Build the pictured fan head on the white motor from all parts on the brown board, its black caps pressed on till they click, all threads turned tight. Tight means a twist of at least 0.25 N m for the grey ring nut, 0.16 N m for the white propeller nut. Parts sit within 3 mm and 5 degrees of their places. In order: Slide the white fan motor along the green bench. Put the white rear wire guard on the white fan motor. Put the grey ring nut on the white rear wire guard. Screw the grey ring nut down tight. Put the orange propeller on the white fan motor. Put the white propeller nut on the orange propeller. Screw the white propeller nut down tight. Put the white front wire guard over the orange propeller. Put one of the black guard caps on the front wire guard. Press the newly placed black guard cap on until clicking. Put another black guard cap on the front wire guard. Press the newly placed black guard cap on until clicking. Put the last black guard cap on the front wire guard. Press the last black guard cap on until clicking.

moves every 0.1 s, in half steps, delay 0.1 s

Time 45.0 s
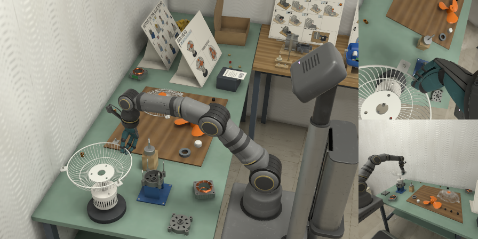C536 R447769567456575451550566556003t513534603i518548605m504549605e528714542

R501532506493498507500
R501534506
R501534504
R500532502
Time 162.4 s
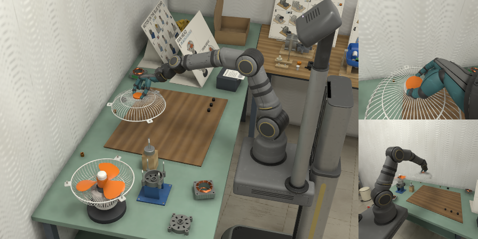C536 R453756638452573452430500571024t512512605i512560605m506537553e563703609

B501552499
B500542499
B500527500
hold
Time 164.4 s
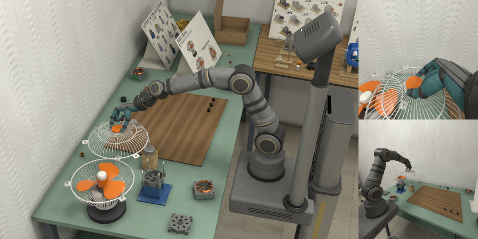C536 R438756581465574442414500551024t512512605i512560605m506537553e553704585

R466498378498476500500
R464500378498478500500
R465502384500480500500
R468508392500482500500
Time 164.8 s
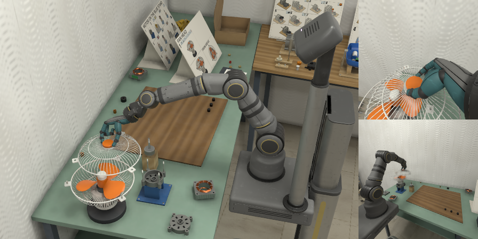C536 R432756560474574438408500539024t512512605i512560605m506537553e546708581

R478520416500484500500
R485534442
R492546471500494500500
R496550488
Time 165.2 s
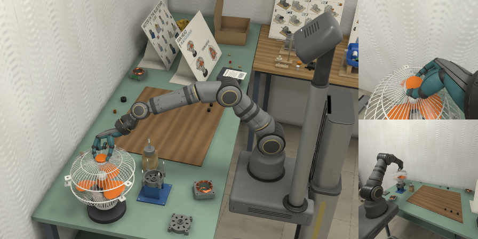C536 R429761547479574436405500532024t512512605i512560605m506537553e541712578

R500538500
hold
hold
hold
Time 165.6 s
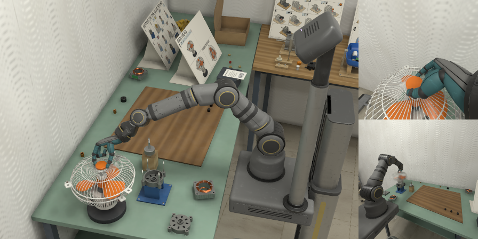C536 R429766547479574436405500532024t512512605i512560605m506537553e539713579

R500498502
hold
hold
R500498502500506502500
R499498504498516502500
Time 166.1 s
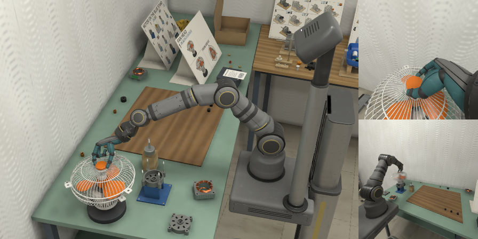C536 R429766547479574436405500532024t512512605i512560605m506537553e539713579

R499500504498526500500
R499502506498532500500
R499500504500528500500
hold
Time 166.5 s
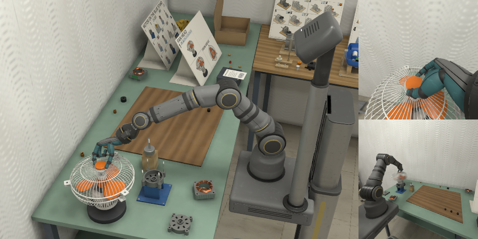C536 R428767548469573439411500546024t512512605i512560605m506537553e542711572

R501500504
R501506504500502500500
R501508504
R500510502
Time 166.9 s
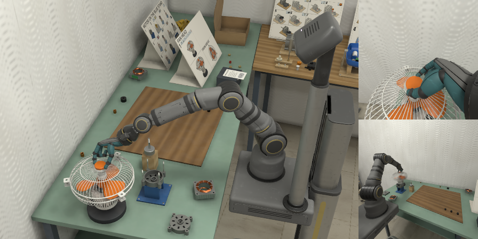C536 R428768548466573441413500550024t512512605i512560605m506537553e542711571

R500510502
R500512502
R500512502
R500510502
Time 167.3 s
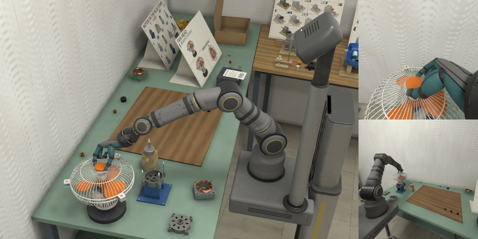C536 R428770548466573441414500550024t512512605i512560605m506537553e541712571

R502508502
hold
hold
R500498502
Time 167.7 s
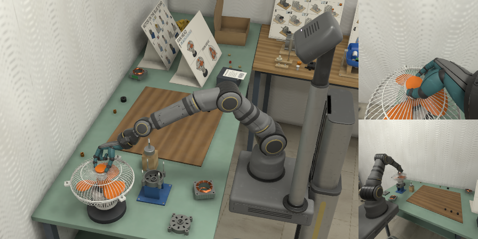C536 R428771548466573441413500550024t512512605i512561605m506537553e541712571

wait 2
Rt502514498i502487497
Rt500501500i500499500
Rt500499500i500501500
Rt500499500i500501500
Rt500498500i500502500
Rt500498500i500502500
Rt500494500i500509500m500499504
Rt500497500i500508500m500500505
Rt501500500i501505500m500500506
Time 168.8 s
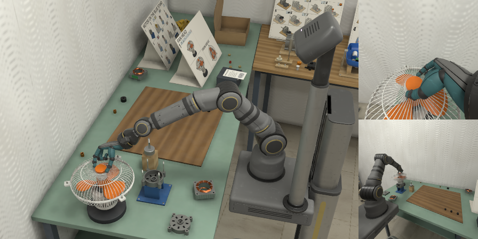C536 R428771548466573441413500550033t512506605i512568606m506537555e541712571

Rm500500505
Rm500500504
hold
Rm500500502
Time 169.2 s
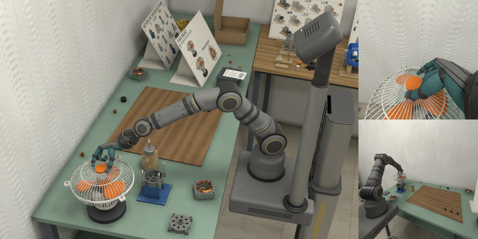C536 R428771548466573441413500550033t513508605i513571606m506537562e541712571

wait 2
R506482511
R514464524t500501500i500499500
R528450551502504500500t500507500i500493500
R541450575502508500500t500510500i500490500
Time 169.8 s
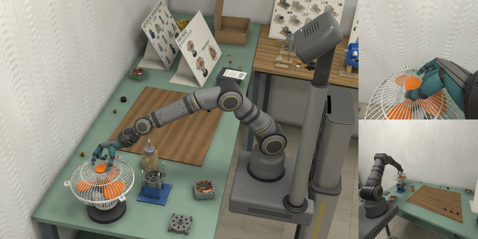C536 R429768550466573441414500550033t513508605i513570606m506537562e544709573

R555466601504512497500t500510500i500494500
R564482622506514497500t500506499i500493499m500500499
R570496633505516495500t500500499i500497500m499500500
R573498637505518495500t500502499i500496499
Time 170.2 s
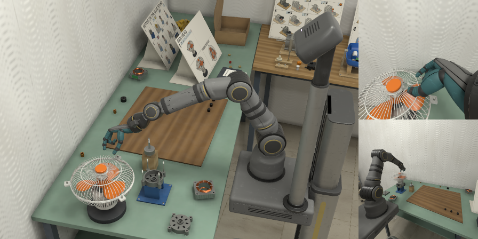C536 R438762568462575446417499556017t513518605i513560605m506537562e554703579

R573500637505518493500t500511498i501489498m500500499
R573500637505518493500t500501500i500498499m500500501
R574504635505518493500i500503501m500500501
R574504635505518495500i499506501m500500501
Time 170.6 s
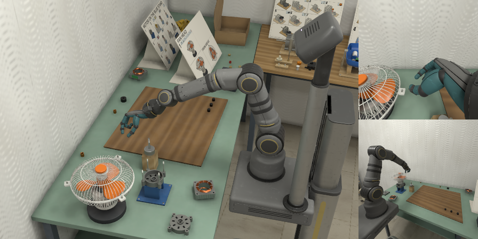C536 R451762591459578452424500565010t513522604i513555604m505536562e564699583

R578508632505518495500
R580510632505518495500
R582514629505518493500
R583516627505516493500
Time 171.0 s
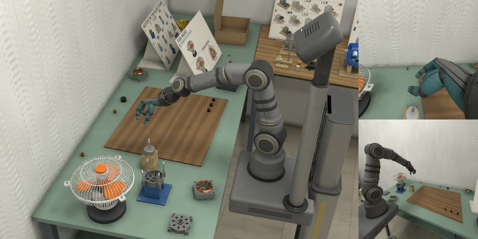C536 R464764615456580459432500573016t513519604i513559605m505536563e570698584

R587520625505516493500
R589524622505518493500
R592530620505518493500
R594532618503518493500
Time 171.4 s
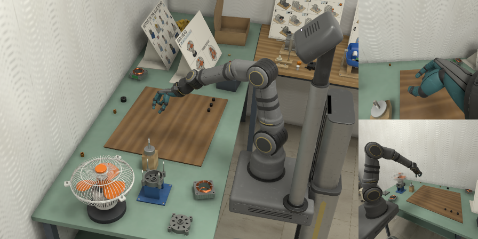C536 R479767636455583466439500580016t513519604i513559605m505536563e572698587

R595534613503516493500
R597536611503516493500
R599540609505518493500
R601542607505518493500
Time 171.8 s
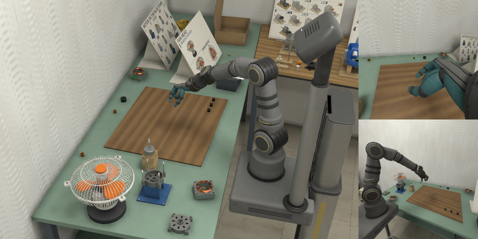C536 R496773656455585472448500585016t513519604i513559605m505536563e572699592

R600546605503518493500
R602548602503516493500
R602550600503516493500
R604550600503516493500
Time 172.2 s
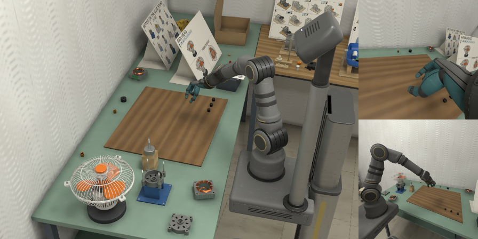C536 R514781675456587478457500590016t513519604i513559605m505536563e571702601

R604548600503516493500
R604548600503516493500
R599552597503516493500
R592558590503516495500
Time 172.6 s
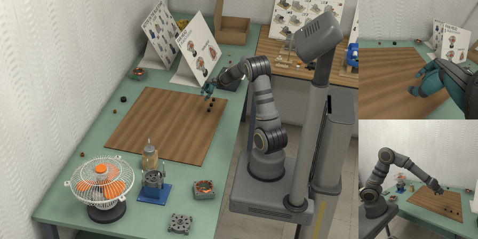C536 R532790693458589484465501594016t513519604i513559605m505536563e571708613

R573570572501514496500
R554578553501510496500
R528580528e501546546
R512570512e499536535
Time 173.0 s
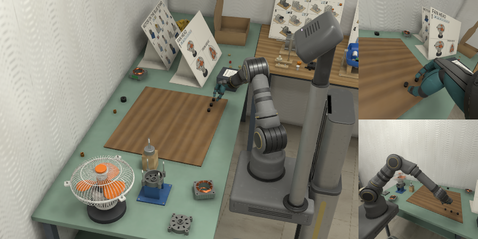C536 R544802705459590487472501596016t513519604i513559605m505536563e573717623

R500546502e497522519
hold
hold
hold
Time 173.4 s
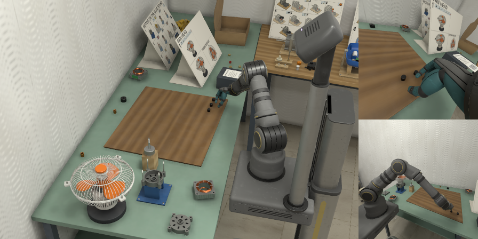C536 R545810706459590488472501596016t513519604i513559605m505536563e572720626

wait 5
R498500498
hold
hold
hold
R481508507
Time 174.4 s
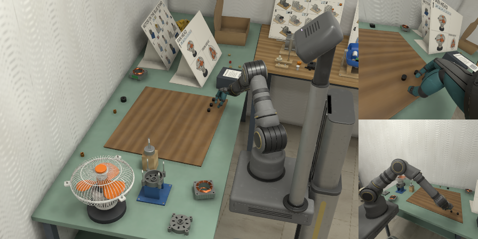C536 R545810706459590488472500596016t513519604i513559605m505536563e572720626

R464518513
R452530517
R454534515t500502500i500498500
R463538508t500504500i500495500
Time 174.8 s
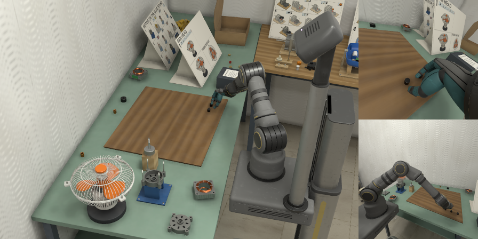C536 R538814708459590488472501596016t513519604i513559605m505536563e569724628

R472536500
R484526498t500503500i500495500
Rt499503500i500495500
Ri500495500
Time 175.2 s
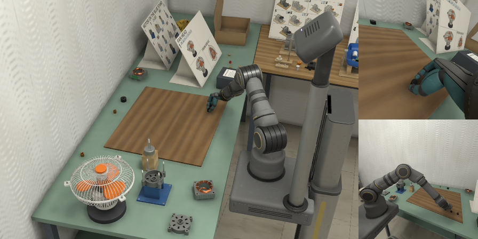C536 R535819708459590488472501596009t513523604i513553605m505536563e568727630

Rt500503500i501495500
Rt500503500i501495500
Rt500501500i500497499
Rt501505499i501494498m500500498
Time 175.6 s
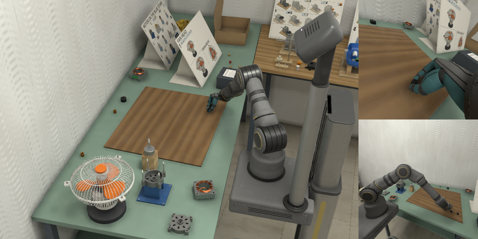C536 R535819708459590488472500596006t512524604i513550606m505536563e568727630

R500496498t501510497i501491496m500500497
R500474498
R500448500t501511497i501491497m500500497
R498420500
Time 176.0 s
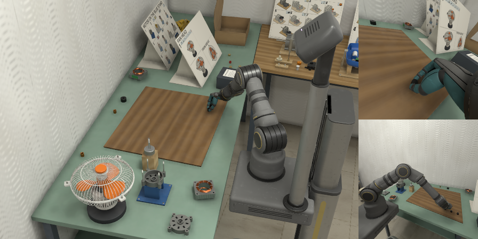C536 R535816708459590488473500596005t513525604i513549605m505537560e568725629

R498402498m500500497
R490394489500498502500i502490497
R480396477500494500500
R458410450500484500500m500500497
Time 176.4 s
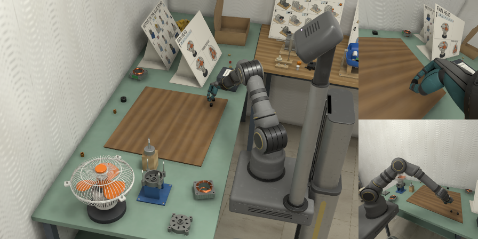C536 R534799707459590488472500596004t512526604i514549605m505537557e568716621

R436426422500474500500
R417440401500466500500
R409450390500464500500m500501498
R404456385500462500500
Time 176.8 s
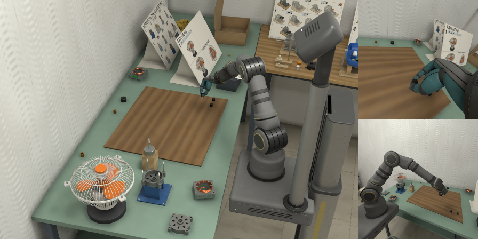C536 R521787691462590482456499590004t512526604i514549605m505537554e567708611

R402458383498462500500
R402458385498462500500
R402458385498462500500
R406458384500462500500
